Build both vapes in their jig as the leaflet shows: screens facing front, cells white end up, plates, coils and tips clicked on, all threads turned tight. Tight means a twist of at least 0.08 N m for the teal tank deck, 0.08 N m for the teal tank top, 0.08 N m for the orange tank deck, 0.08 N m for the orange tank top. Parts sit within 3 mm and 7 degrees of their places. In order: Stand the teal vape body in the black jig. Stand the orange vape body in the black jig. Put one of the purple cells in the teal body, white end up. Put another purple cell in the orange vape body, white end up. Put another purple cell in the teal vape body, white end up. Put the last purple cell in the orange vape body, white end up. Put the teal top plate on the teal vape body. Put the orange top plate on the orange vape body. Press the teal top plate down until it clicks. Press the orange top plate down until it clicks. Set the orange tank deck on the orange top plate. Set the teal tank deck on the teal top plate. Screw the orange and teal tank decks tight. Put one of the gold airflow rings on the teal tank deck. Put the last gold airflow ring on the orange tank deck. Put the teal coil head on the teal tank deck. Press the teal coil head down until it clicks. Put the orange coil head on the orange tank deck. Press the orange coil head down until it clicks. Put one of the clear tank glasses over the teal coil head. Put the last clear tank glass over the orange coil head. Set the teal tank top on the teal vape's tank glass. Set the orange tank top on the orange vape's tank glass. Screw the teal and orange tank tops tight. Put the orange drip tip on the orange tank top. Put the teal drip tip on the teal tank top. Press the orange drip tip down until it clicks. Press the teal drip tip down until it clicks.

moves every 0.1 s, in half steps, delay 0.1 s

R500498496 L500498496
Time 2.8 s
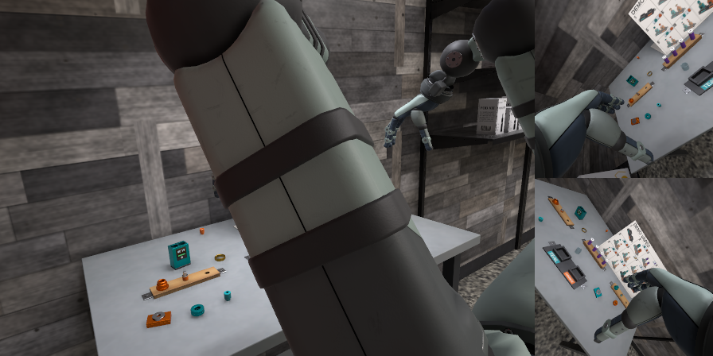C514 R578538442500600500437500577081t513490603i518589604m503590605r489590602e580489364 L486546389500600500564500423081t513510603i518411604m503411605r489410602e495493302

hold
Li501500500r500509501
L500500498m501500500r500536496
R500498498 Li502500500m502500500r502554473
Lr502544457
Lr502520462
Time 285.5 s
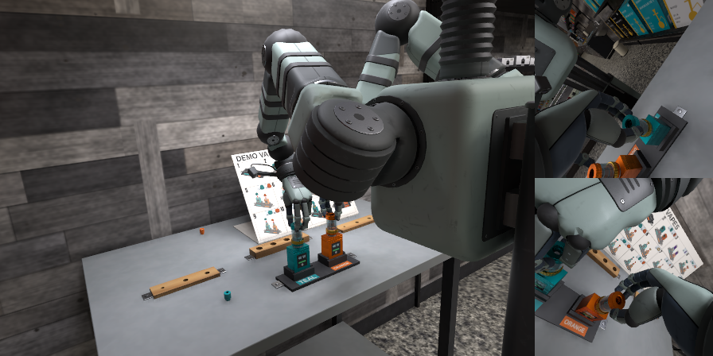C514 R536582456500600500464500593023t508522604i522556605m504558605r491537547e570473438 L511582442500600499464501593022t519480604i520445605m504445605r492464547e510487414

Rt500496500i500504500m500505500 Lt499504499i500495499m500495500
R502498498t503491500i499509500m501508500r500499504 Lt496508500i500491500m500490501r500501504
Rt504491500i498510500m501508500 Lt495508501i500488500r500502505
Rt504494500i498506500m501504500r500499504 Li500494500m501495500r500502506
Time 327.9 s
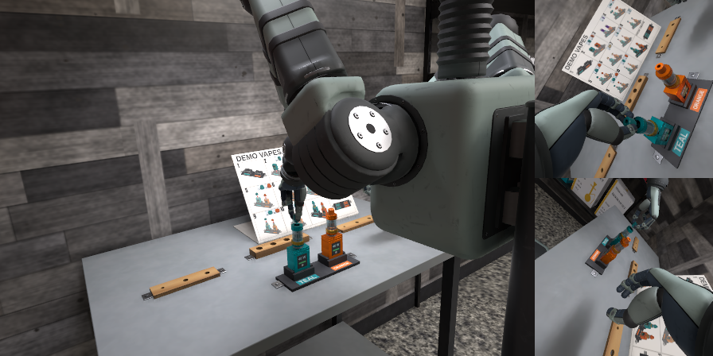C514 R574577484500600500405500470028t513519604i520560605m505560605r491534555e635479463 L512576441500600501519501402008t513470603i519450605m505449605r492465548e502464391

L500506496506500500500t501492498r500499499
L500506498
L500510498
L498512498t500493498i500504498
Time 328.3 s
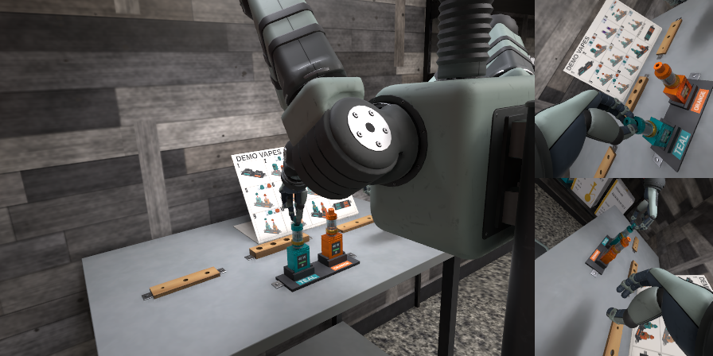C514 R574577484500600500405500470028t513519604i520560605m505560605r491534555e635479463 L512578441499600503519504402008t513471604i519450605m505449605r492464547e502466393

Lt500495499i500503499m500504499
L500502496
Lm500503499
Lr500500501
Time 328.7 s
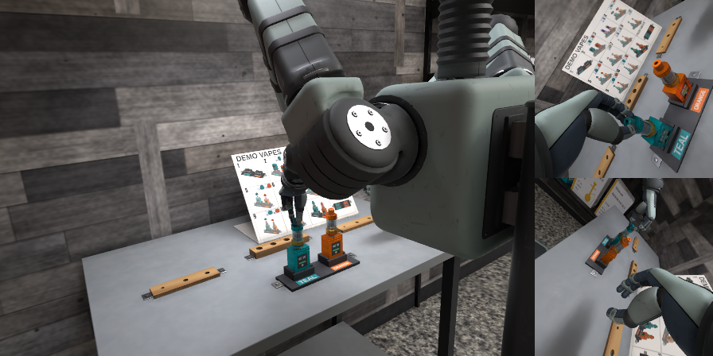C514 R574577484500600500405500470028t513519604i520560605m505560605r491534555e635479463 L512579441499600504519504402009t513471604i520451605m505449605r492464547e501466394

Lt500495499i499502499
Lt500499500i500501500m500501500r499500500
Lt500501500i500499500m500499500r500500499
hold
Lt500501500i500499500m500499500
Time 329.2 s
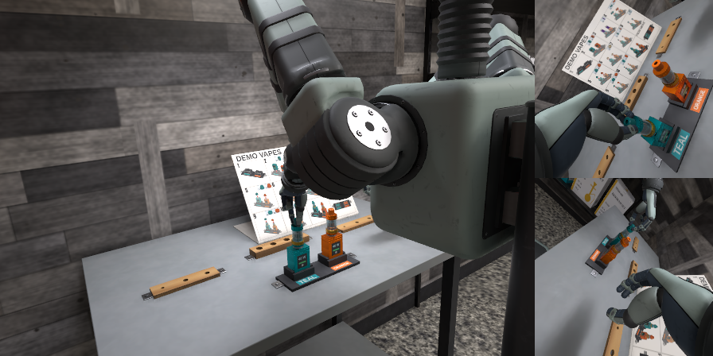C514 R573577484500600500405500470028t513519604i520560605m505560605r491534555e635479463 L512579441499600503519504402011t512473604i520449605m505448605r492464546e502466394

Lt500501500i500499500m500499500
Lt500503500i500497500m500497500
Lt500507500i500493500m500493500r500501503
Lt500507500i500492500m500493500r500502505
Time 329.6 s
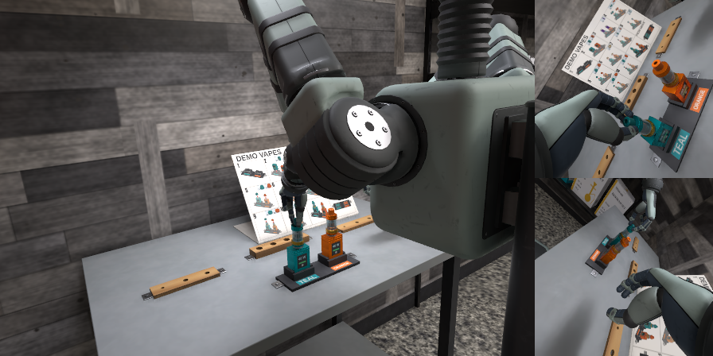C514 R574577484500600500405500470028t513519604i520560605m505560605r491534555e635479463 L512579441499600503519503402017t512475604i520446605m505445605r492464547e502467394

Lr500502507
hold
Lr500500504
hold
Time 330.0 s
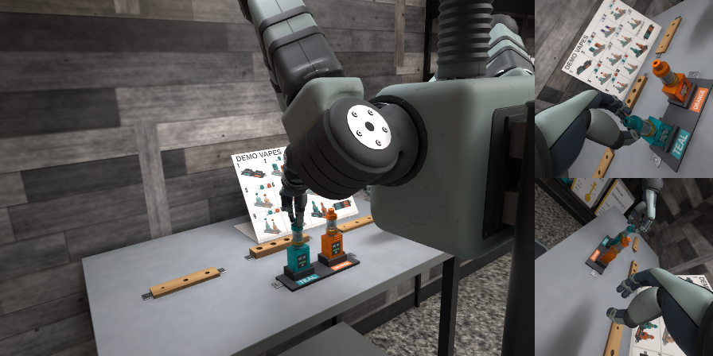C514 R573577484500600500405500470028t513519604i520560605m505560605r491534555e635479463 L512579441499600503519503402027t512480604i520440605m505440605r492466554e502467394

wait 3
L498496498
L498478498
L498462494
L497472478496500500500
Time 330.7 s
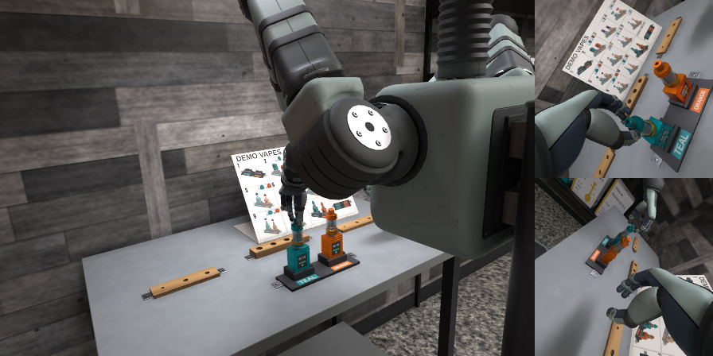C514 R573577484500600500405500470028t513519604i520560605m505560605r491534555e635479463 L512576442499600504519504402028t512480604i520440605m505440605r492466555e502464391

L494492464494500500500
L496502472494500500500
L497500490
hold
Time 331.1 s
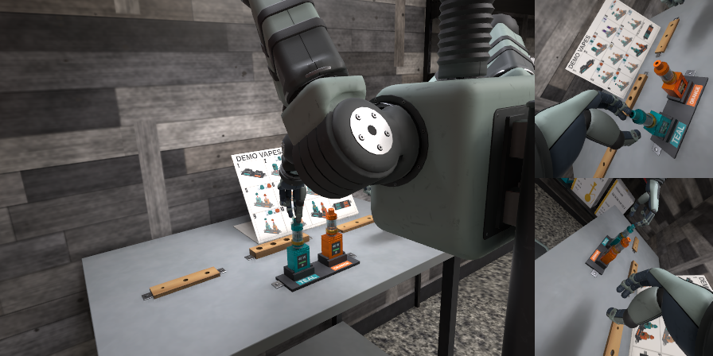C514 R573577484500600500405500470028t513519604i520560605m505560605r491534555e635479463 L511574436500600500519500402028t512480604i520440605m505440605r492466555e501462388

hold
L500504496
L500508496
L500510496
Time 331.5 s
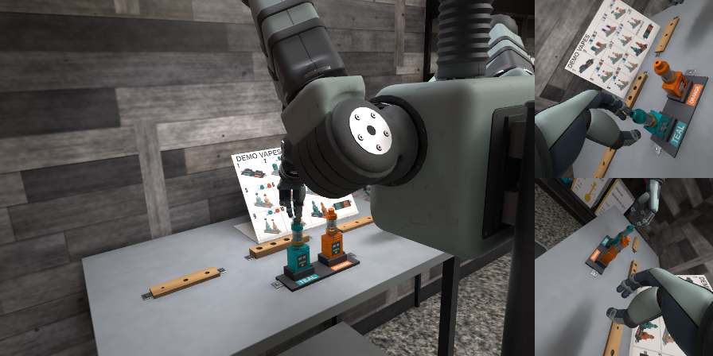C514 R574577484500600500405500470028t513519604i520560605m505560605r491534555e635479463 L511575437499600500519500402028t512480604i520440605m505440605r492466555e501463388

L500508498
hold
hold
L498506494
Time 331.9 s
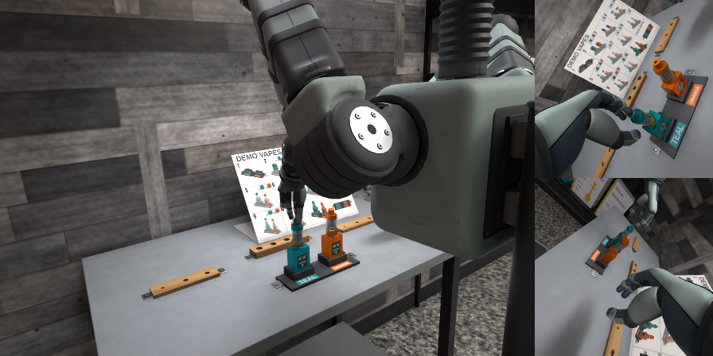C514 R574577484500600500405500470028t513519604i520560605m505560605r491534555e635479463 L511575437500600501519501402027t512480604i520442605m505440605r492466555e501463389

Li500498501
hold
L496508494
Li500498501
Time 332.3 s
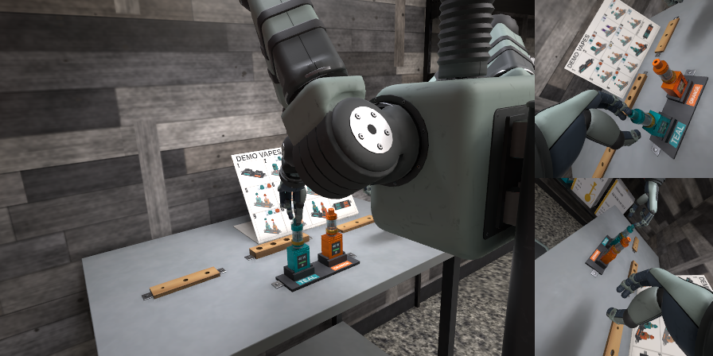C514 R574577484500600500405500470028t513519604i520560605m505560605r491534555e635479463 L511575437500600501519501402027t512480604i520441605m505440605r492466555e500463389

L496510494
Li500498501
hold
Li499498501
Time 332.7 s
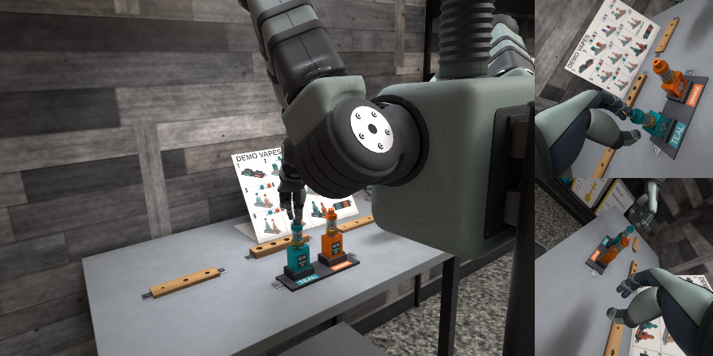C514 R574577484500600500405500470028t513519604i520560605m505560605r491534555e635479463 L511575437500600501519501402027t512480604i520441605m505440605r492466555e500463389

Li499497501
L496508496i499499500
L496510494
hold
hold
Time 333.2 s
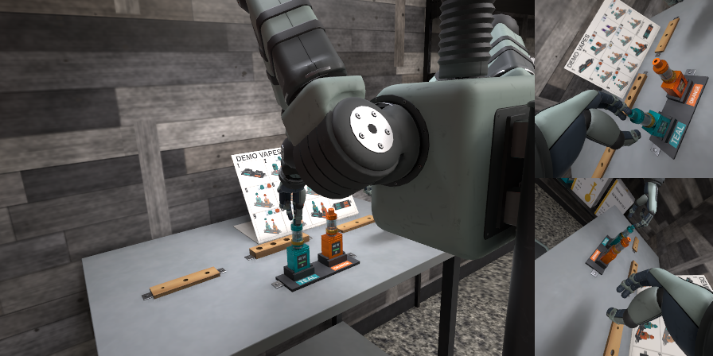C514 R574577484500600500405500470028t513519604i520560605m505560605r491534555e635479463 L511576437500600501519501402028t512480604i520441605m505440605r492466555e500464389

L498502494
L498494494
L500484496
L502474498
L502480496i501501500
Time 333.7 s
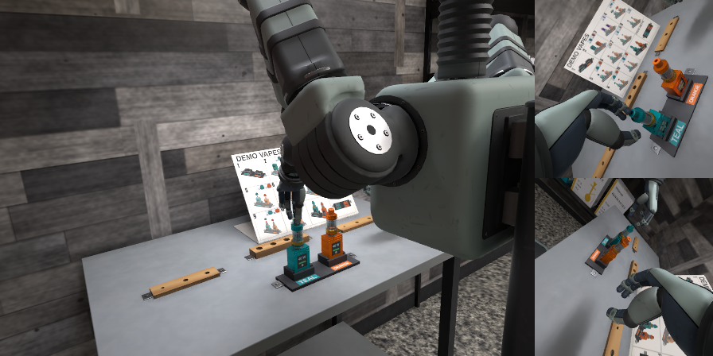C514 R573577484500600500405500470028t513519604i520560605m505560605r491534555e635479463 L511573437500600500519500402028t512480604i519439606m505440605r492466555e501461386

hold
hold
hold
L498498498
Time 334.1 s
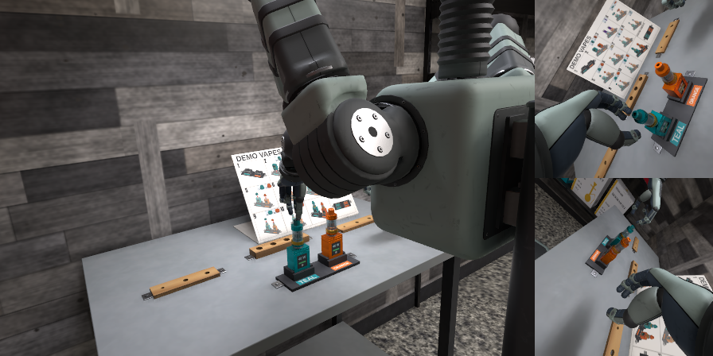C514 R574577484500600500405500470028t513519604i520560605m505560605r491534555e635479463 L511572436499600500519500402028t512480604i520440606m505440605r492466555e501461386

hold
L502498506
L505500522
L505508526
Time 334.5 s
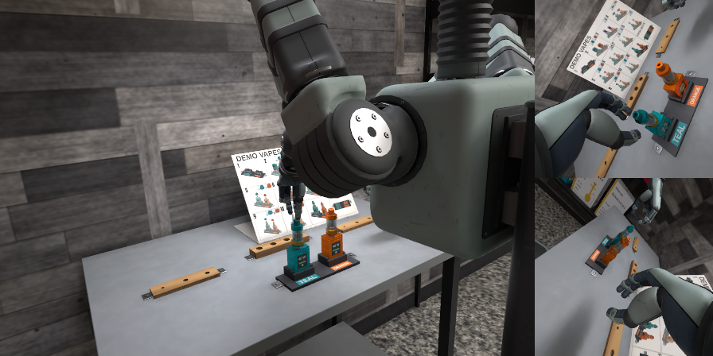C514 R573577484500600500405500470028t513519604i520560605m505560605r491534555e635479463 L511572438500600500519500402028t512480604i520440606m505440605r492466555e502461386

L503520518
L502530506
L500532498
L498524496
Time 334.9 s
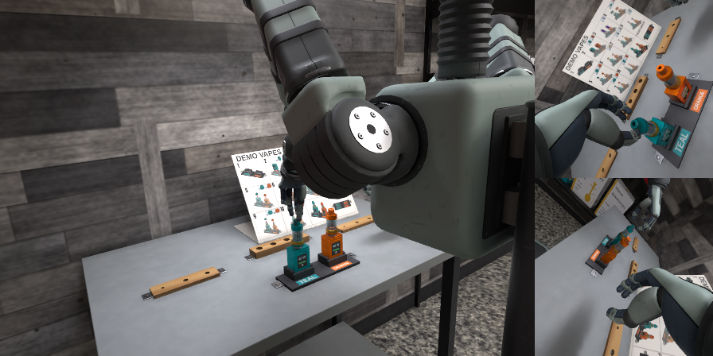C514 R574577484500600500405500470028t513519604i520560605m505560605r491534555e635479463 L512576442500600500519500402028t512480604i520440606m505440605r492466555e502465393

hold
L500502496
hold
hold
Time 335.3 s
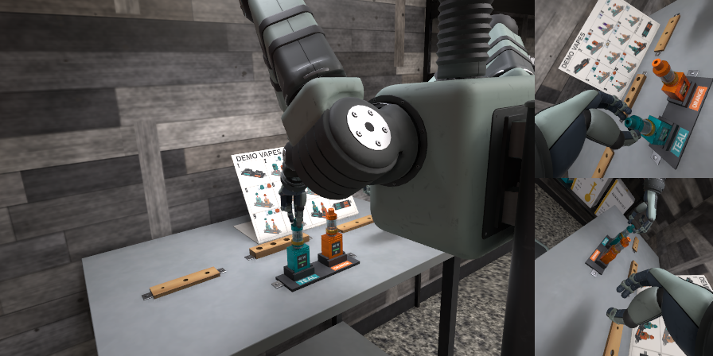C514 R573577484500600500405500470028t513519604i520560605m505560605r491534555e635479463 L512579441499600500519500402028t512480604i520440606m505440605r492466555e502466394

Lt501497500i500505500m500504500
Lt501493500i500506500m500507500
Lt500496500i500506500m500505500
Lt500496500i500507500
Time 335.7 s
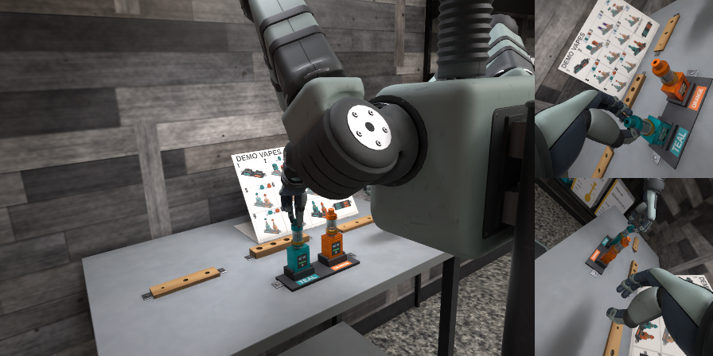C514 R573577484500600500405500470028t513519604i520560605m505560605r491534555e635479463 L512579441499600500519500402018t513476604i520446606m505445605r492466555e502466394

Lt500497500m500499500
Lt500496500
Lt500500499m500501500
Lt500496499i499504499m500504499
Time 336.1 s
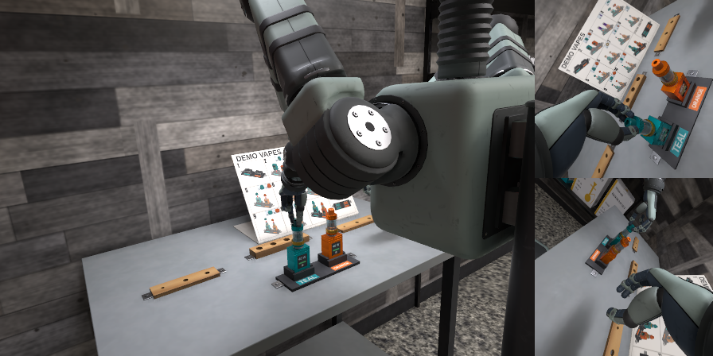C514 R574577484500600500405500470028t513519604i520560605m505560605r491534555e635479463 L512579441499600500519500402014t513473604i521449606m505444605r492466555e502466394

Lt500495498i499505498r500500498
hold
L498492496t500495499i499505498m500503499r500500497
L498478496t501495499i499506498
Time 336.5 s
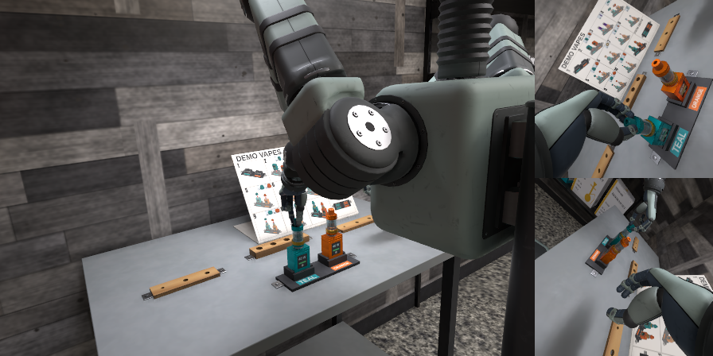C514 R574577484500600500405500470028t513519604i520560605m505560605r491534555e635479463 L512578441499600500519500402009t512471603i520451605m505448605r492466553e502466394

L500474498t501494499m500503499r500500498
L500486498t501492498i499505499m500503499r500500498
L500498498t501491497m500504498r500500498
Li499506498r500500498
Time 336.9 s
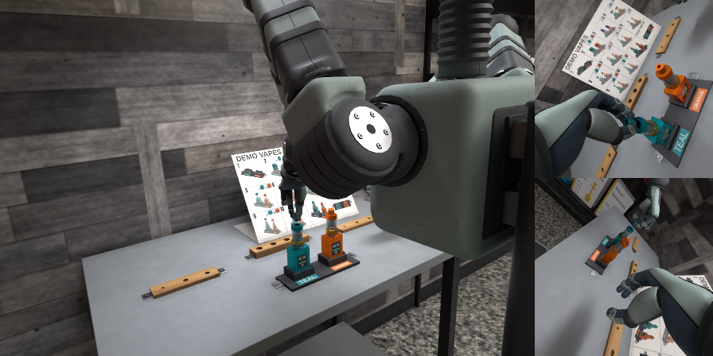C514 R574577484500600500405500470028t513519604i520560605m505560605r491534555e635479463 L512575441499600500519500402008t512471604i520452605m505449604r492466550e502464391

Lt501491497m500505498r500500498
Lr500499498
hold
L500502496502500498500
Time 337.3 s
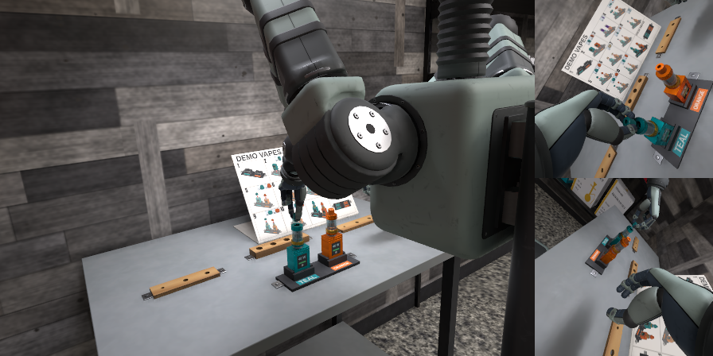C514 R573577484500600500405500470028t513519604i520560605m505560605r491534555e635479463 L512576441500600500519500402007t512471604i521453605m505449604r492465548e502464391

L500506496506500496500
L498508496506500496500m500504499r500499499
L498506498504500496500
L500508498
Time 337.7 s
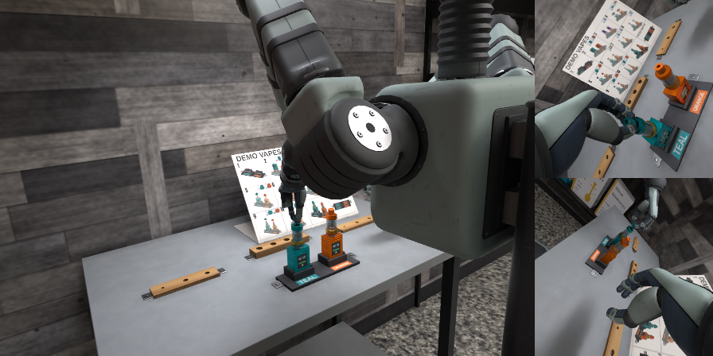C514 R573577484500600500405500470028t513519604i520560605m505560605r491534555e635479463 L512577442502600503519503402007t512471604i521453605m505449605r492464547e500465392

L500512496
L500510496
L500504498
hold
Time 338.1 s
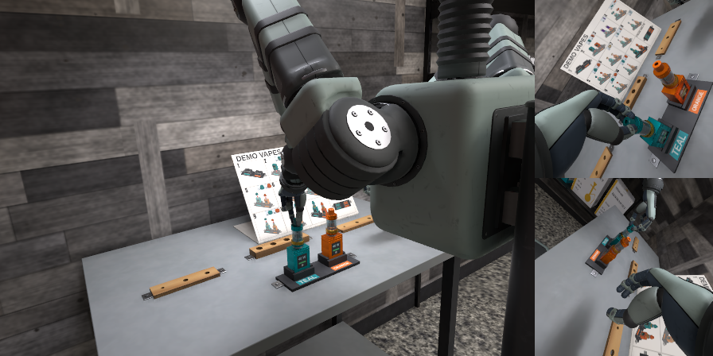C514 R574577484500600500405500470028t513519604i520560605m505560605r491534555e635479463 L512579441502600503519503402007t512471604i521453605m505449605r492464547e499467394

Lt502491497
hold
Lt501495499i499503499m500502499
Lt499500500i500501500m500501500
Lt500501500i500499500m500499500
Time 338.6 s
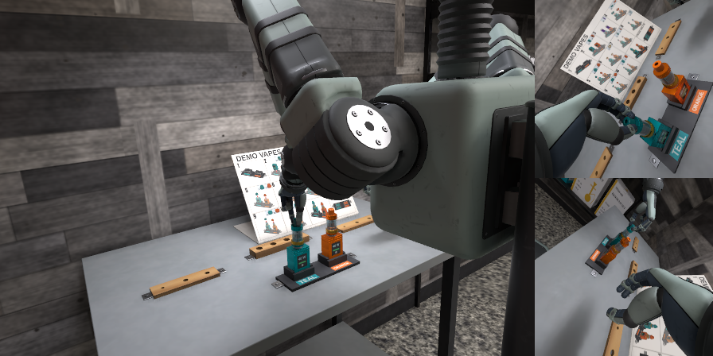C514 R573577484500600500405500470028t513519604i520560605m505560605r491534555e635479463 L512579441502600503519503402008t513471604i521452605m505449605r492464547e499467394

hold
Lt500501500i500499500m500498500
Li500499500
Lt500505500i500494500m500494500
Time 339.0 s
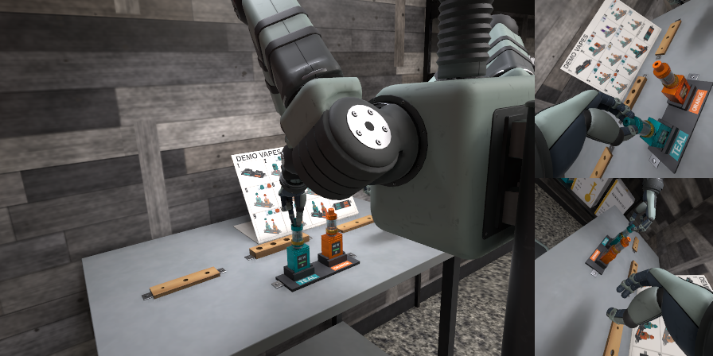C514 R574577484500600500405500470028t513519604i520560605m505560605r491534555e635479463 L512579441502600503519503402011t512473604i521451605m505447605r492464547e499467394

Lt500508500i499489500m500493500r500501504
Li499491500r500502505
Lm500498500r500502506
Lr500501505
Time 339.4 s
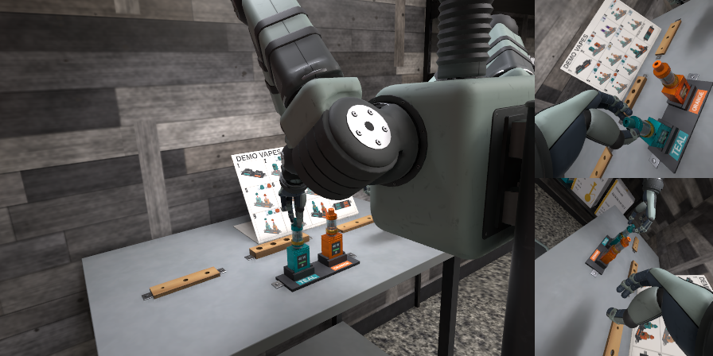C514 R574577484500600500405500470028t513519604i520560605m505560605r491534555e635479463 L512579441502600503519503402027t512480604i520441605m505440605r492466551e499467394

hold
hold
hold
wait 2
L500492498
